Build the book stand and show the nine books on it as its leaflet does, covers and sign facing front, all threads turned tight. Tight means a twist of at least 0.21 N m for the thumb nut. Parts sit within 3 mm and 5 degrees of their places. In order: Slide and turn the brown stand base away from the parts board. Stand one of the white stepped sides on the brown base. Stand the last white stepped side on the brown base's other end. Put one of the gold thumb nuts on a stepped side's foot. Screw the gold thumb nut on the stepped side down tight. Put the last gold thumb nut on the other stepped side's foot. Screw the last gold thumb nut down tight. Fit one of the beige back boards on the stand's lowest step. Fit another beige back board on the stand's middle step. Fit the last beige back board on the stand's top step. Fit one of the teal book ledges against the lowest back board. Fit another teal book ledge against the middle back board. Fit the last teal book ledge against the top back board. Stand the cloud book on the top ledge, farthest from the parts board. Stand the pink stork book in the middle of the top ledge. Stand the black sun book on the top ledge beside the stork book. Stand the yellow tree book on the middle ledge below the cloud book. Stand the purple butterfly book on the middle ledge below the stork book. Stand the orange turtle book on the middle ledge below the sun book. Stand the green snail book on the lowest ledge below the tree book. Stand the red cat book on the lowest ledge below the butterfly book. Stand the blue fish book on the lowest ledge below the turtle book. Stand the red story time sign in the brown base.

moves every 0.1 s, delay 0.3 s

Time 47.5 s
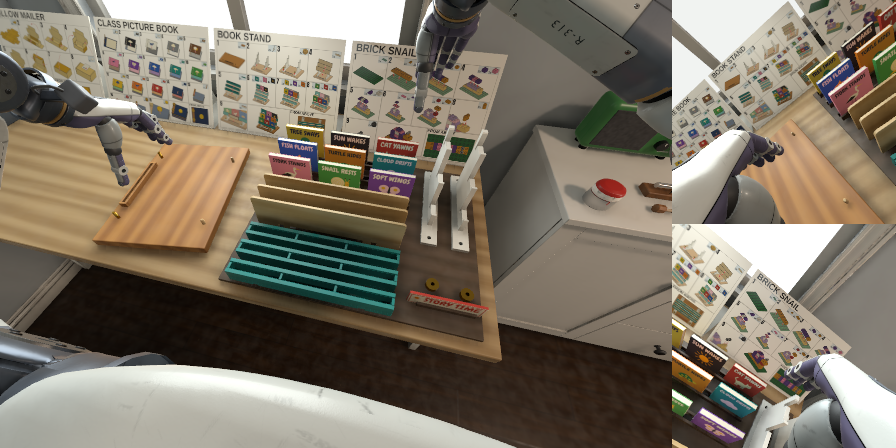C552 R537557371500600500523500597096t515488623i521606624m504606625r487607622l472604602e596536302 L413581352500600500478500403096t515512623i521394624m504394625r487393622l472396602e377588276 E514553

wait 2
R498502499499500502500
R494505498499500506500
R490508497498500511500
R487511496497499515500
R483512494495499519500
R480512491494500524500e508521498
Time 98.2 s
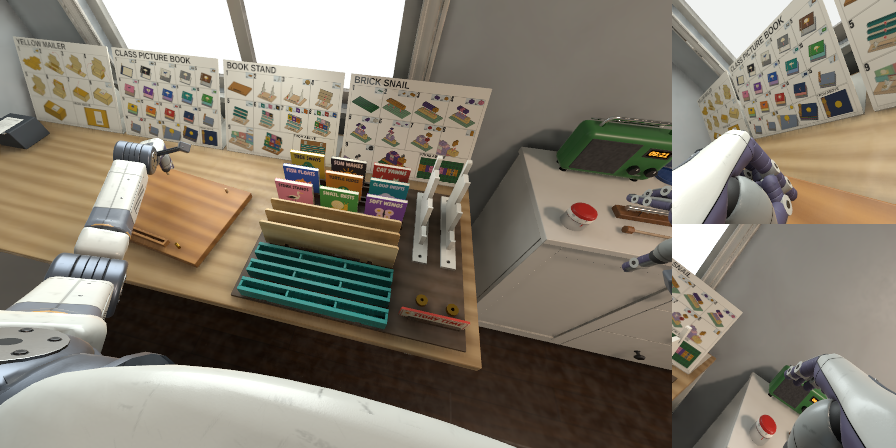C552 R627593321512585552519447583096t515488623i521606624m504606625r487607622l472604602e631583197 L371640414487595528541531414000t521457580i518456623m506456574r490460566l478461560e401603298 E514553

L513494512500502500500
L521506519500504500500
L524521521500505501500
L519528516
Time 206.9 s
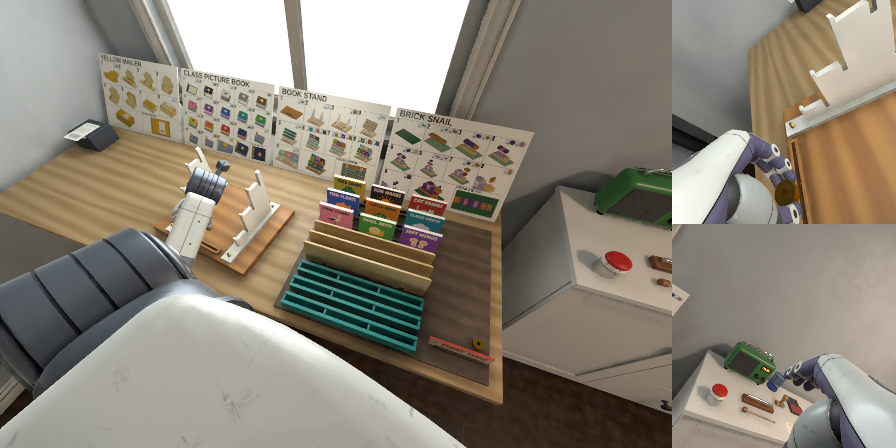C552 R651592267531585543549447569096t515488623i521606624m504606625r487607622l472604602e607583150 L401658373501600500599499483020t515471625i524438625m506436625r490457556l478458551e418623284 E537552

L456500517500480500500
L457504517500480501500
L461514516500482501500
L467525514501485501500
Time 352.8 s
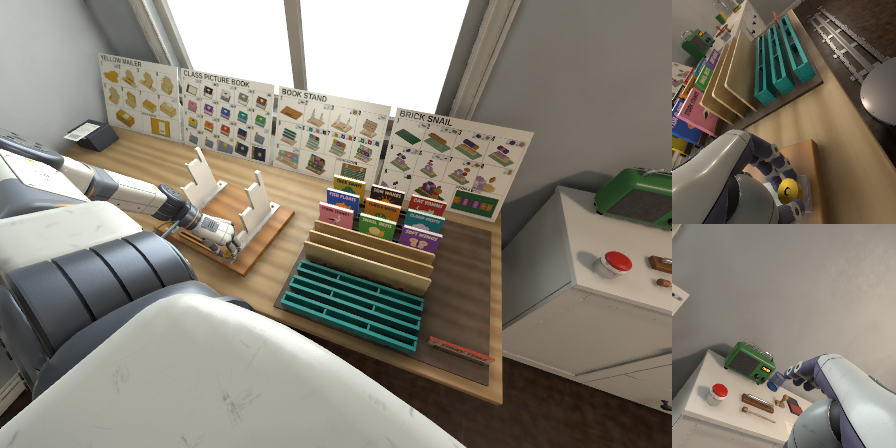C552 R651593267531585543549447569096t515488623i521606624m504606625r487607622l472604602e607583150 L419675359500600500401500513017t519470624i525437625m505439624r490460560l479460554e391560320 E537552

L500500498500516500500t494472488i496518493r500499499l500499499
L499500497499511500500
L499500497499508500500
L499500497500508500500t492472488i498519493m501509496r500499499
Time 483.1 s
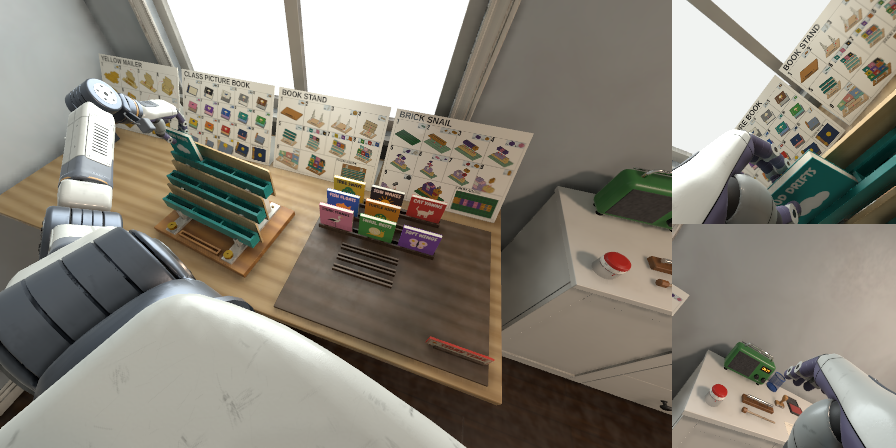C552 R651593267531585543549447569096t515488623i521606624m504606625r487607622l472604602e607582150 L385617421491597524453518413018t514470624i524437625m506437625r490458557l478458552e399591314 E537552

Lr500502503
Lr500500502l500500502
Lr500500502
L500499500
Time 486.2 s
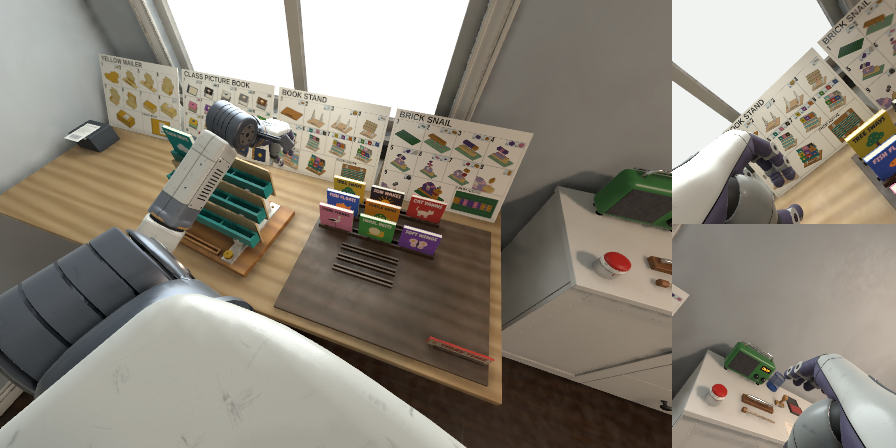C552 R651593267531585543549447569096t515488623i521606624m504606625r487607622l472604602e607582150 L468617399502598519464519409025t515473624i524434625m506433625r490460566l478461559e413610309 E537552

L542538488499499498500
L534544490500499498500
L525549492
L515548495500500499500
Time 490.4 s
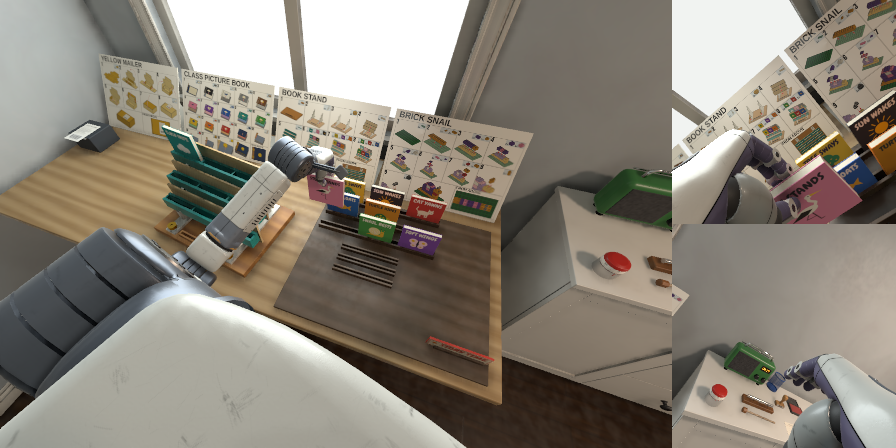C552 R651593267531585543549447569096t515488623i521606624m504606625r487607622l472604602e607582150 L491631397506598518467519408007t515466624i524444625m506444625r490458557l478458551e427618310 E537552

L451467515499502500500
L450468512500502501500
L449468509500502501500
L449467507500502501500
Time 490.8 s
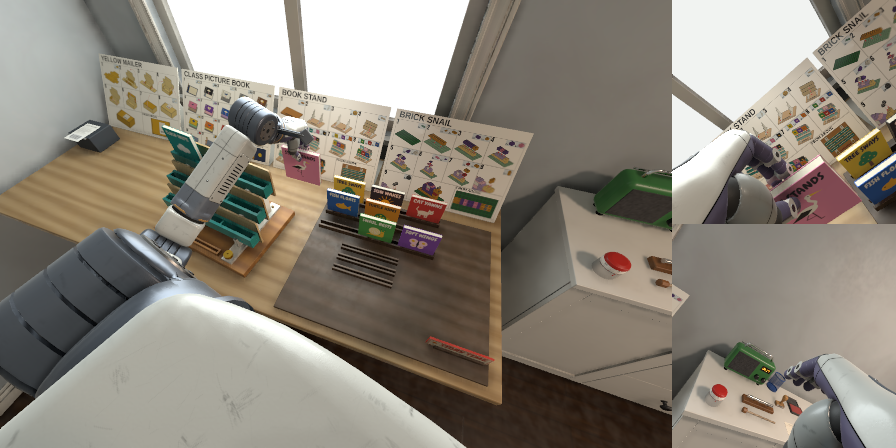C552 R651593267531585543549447569096t515488623i521606624m504606625r487607622l472604602e607582150 L473615404505598517464518409007t515466624i524444625m505444625r490458556l478458551e417609315 E537552

L448467504500502501500
L448469502500502501500
L447472500500502501500t501482494r500499500
L445476498500502501500
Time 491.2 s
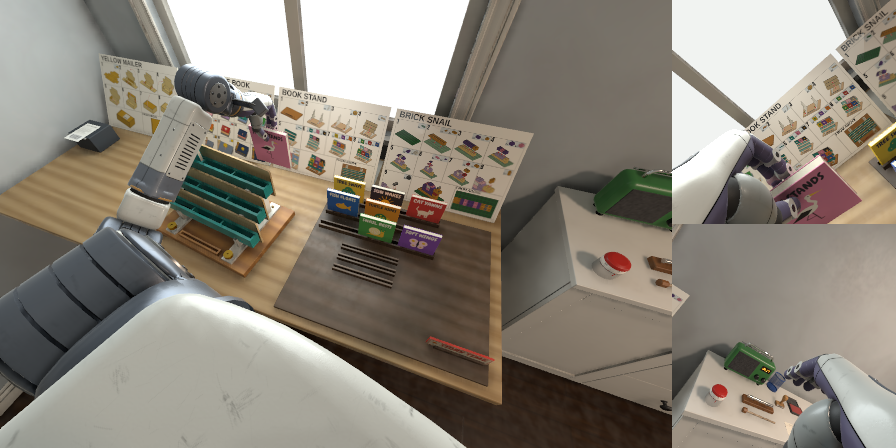C552 R651593267531585543549447569096t515488623i521606624m504606625r487607622l472604602e607582150 L453603408505598517461518410007t515466624i524444625m505444625r490458556l478458551e407600315 E537552

L443485495500502501500
L443498493500502501500
L452517493
L466534494499501501500
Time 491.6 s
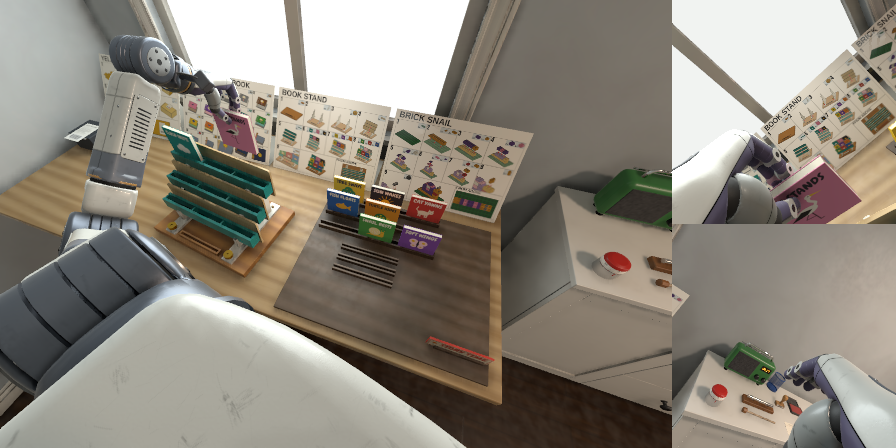C552 R651593267531585543549447569096t515488623i521606624m504606625r487607622l472604602e607582150 L432591408505598517458518411007t515466624i524444625m505444625r490457556l478458551e402595314 E537552

L481541496
L491536499
L498521500
L500509500
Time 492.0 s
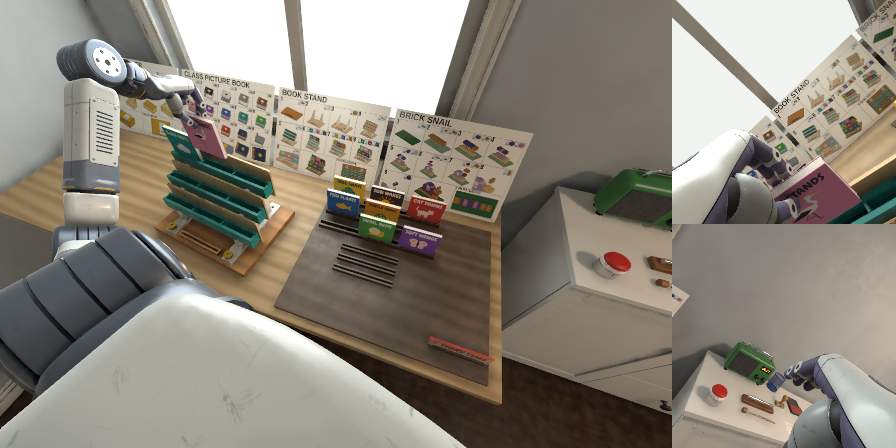C552 R651593267531585543549447569096t515488623i521606624m504606625r487607622l472604602e607582150 L413596405505598517456517412007t515466624i524444625m505444625r490457556l478458551e401598310 E537552

hold
hold
hold
L501500501
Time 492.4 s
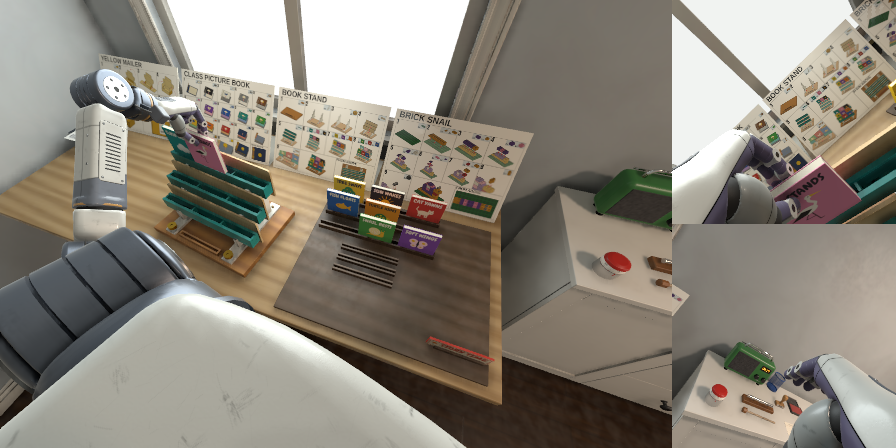C552 R651593267531585543549447569096t515488623i521606624m504606625r487607622l472604602e607582150 L410606404504599516456517412007t515466624i524444625m505444625r490457556l478458551e402602306 E537552

L502501503
L502502504501501500500
L503502505
L503502505
L503501505500501500500
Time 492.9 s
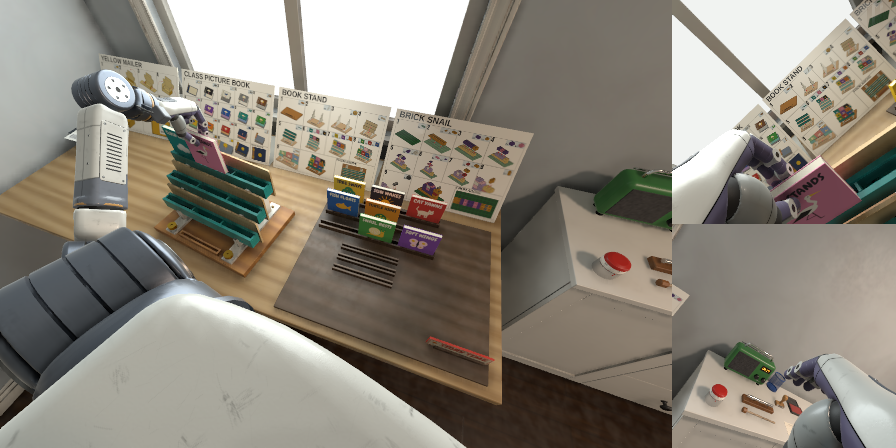C552 R651593267531585543549447569096t515488623i521606624m504606625r487607622l472604602e607582150 L411607405504599516456516412007t515466624i524444625m505444625r490457556l478458551e402602306 E537552

L502501505
L502502505500501500500
L502502504t500482493
L502503503501501500500
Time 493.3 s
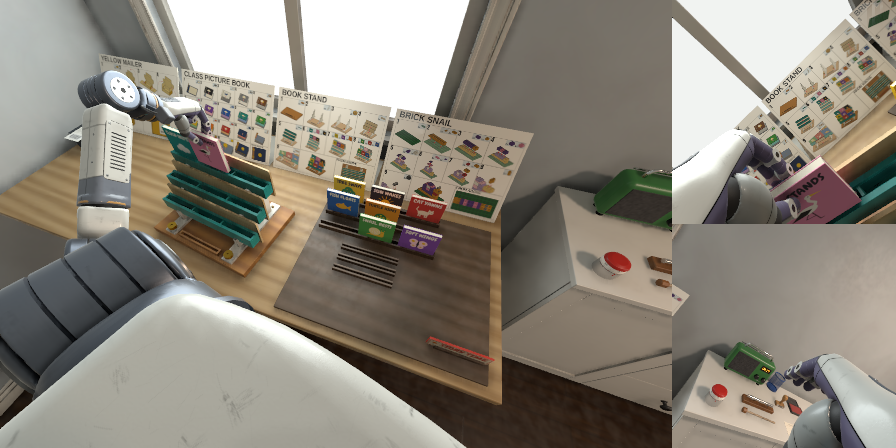C552 R651593267531585543549447569096t515488623i521606624m504606625r487607622l472604602e607582150 L412608407504598517455517413007t515466624i524444625m505444625r490457556l478458551e403602307 E537552

L501504501
L501504500
L500503499
L501502499
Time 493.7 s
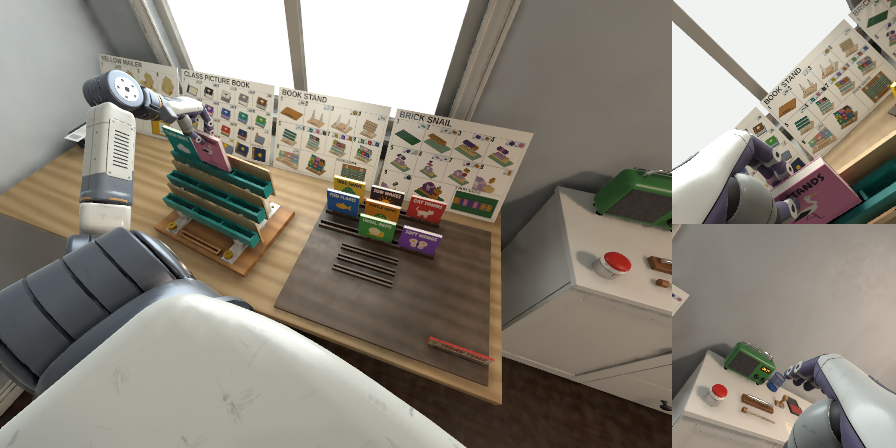C552 R651593267531585543549447569096t515488623i521606624m504606625r487607622l472604602e607582150 L412608409504598517453517413007t515466624i524444625m505444625r490457556l478458551e403601308 E537552

hold
L502501499
hold
L500503500499500499500
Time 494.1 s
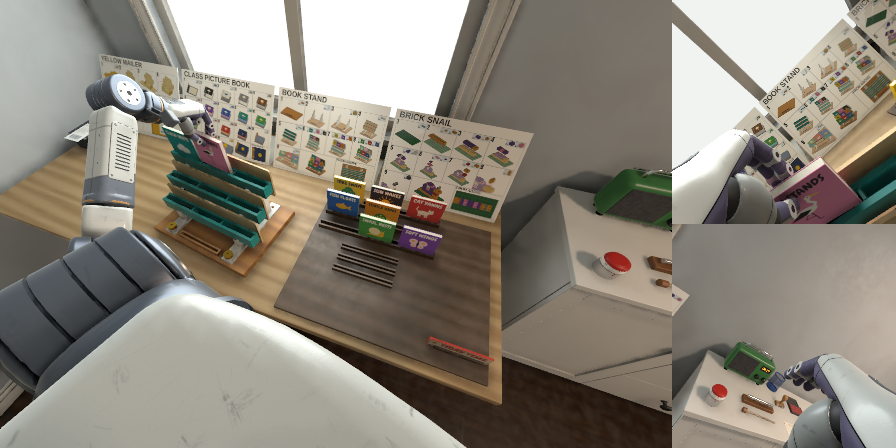C552 R651593267531585543549447569096t515488623i521606624m504606625r487607622l472604602e607582150 L413610409504598518453518413007t514466624i524444625m505444625r490457556l478458551e403602308 E537552

L498504501499500498500
L498505501499500498500
L498506501499500498500
L499506501
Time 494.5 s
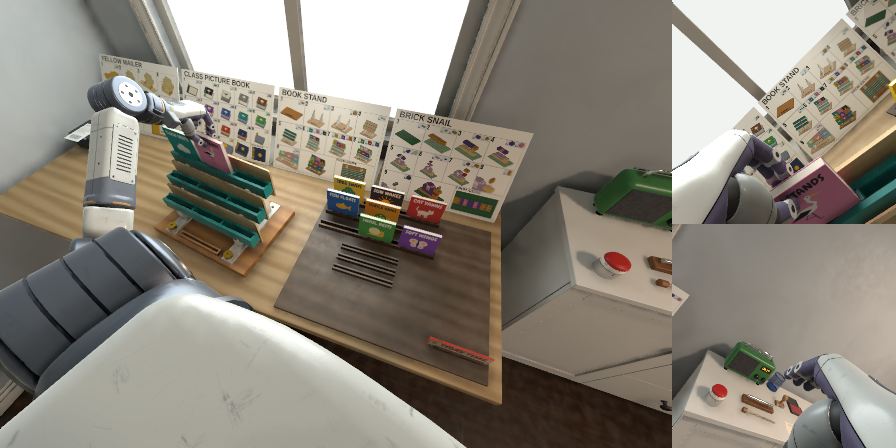C552 R651593267531585543549447569096t515488623i521606624m504606625r487607622l472604602e607582150 L413611409505598517453518413007t514466624i524444625m505444625r490457556l478458551e404602308 E537552

L499506501499500499500
L499505501
L498505501500500499500
L499505500500500499500
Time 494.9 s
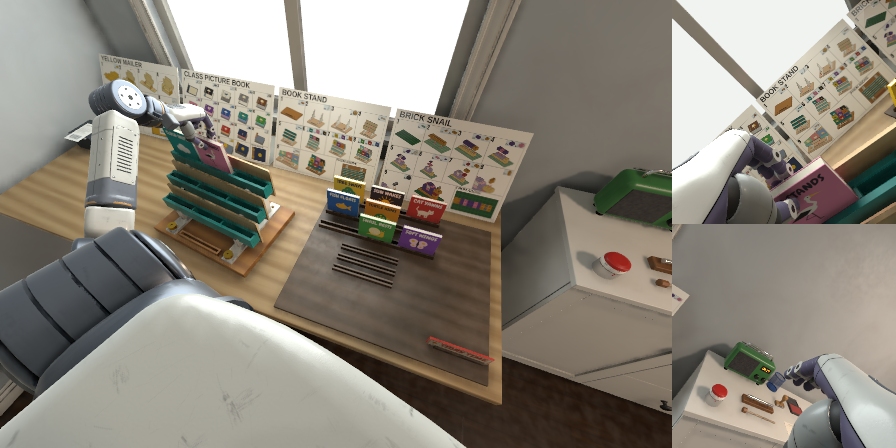C552 R651593267531585543549447569096t515488623i521606624m504606625r487607622l472604602e607582150 L412613409507598516454518413007t514466624i524444625m505444625r490457556l478458551e404603308 E537552

L499505500
L500503500
hold
hold
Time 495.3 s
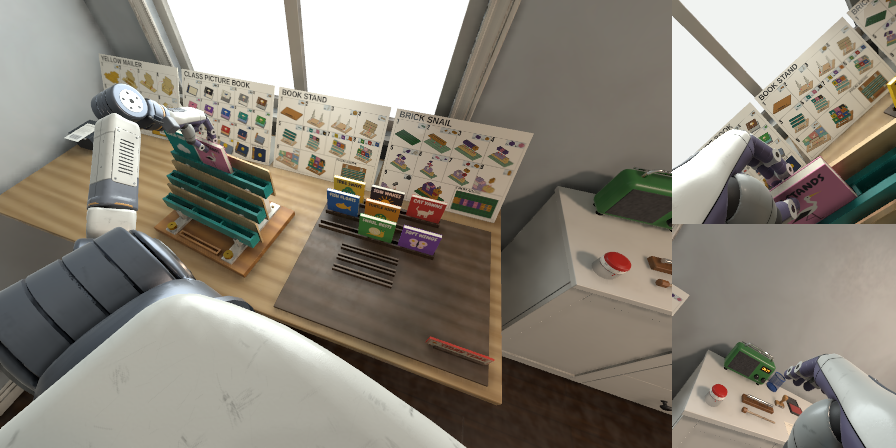C552 R651593267531585543549447569096t515488623i521606624m504606625r487607622l472604602e607582150 L412615409509598515454518413007t514466624i524444625m505444625r490457556l478458551e405603308 E537552

hold
hold
L500501500
hold
Lt501482494i498509496m500510495
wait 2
L500501499t501490497i499505498m500505497
Lt500499500i500501500m500501500
L500501498t500502500i500498500m500498500
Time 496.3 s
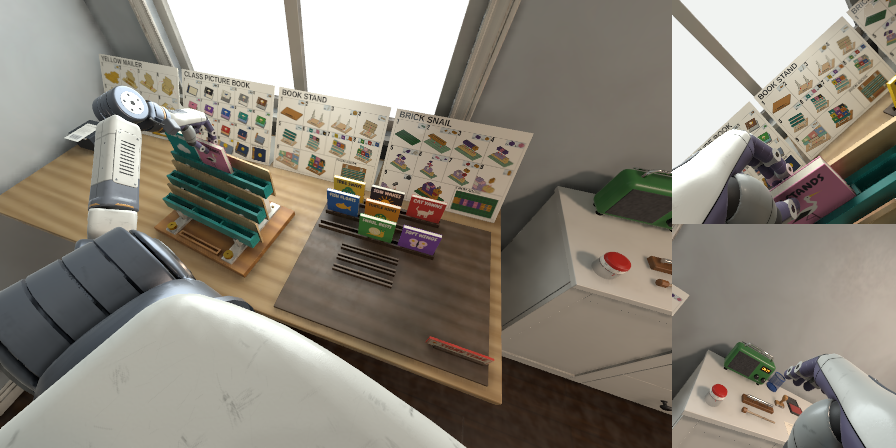C552 R651593267531585543549447569096t515488623i521606624m504606625r487607622l472604602e607582150 L412616409509598515454518413007t514466624i523444625m506444625r490457556l478458551e405603308 E537552

Lt500504500i500496500m499496500
L499501499t500505500i500493500m499492500r500501502l500501501
Li500493500m500493500r500502503l501502503
Lt501500500i500496500m501496500r500503504l501502505
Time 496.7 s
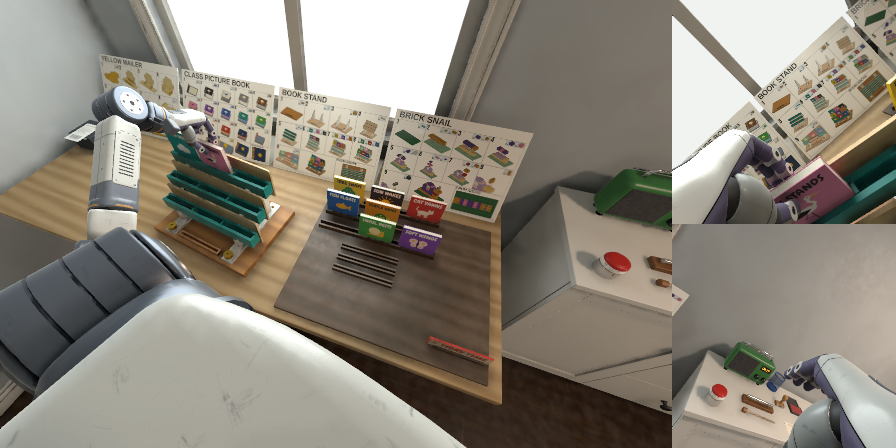C552 R651593267531585543549447569096t515488623i521606624m504606625r487607622l472604602e607582150 L412616409509598515454518413011t514468624i523443625m506443625r490457556l478458551e405604308 E537552

Lr500501506l500500504
Ll500500502
Lr500500504l500500502
hold
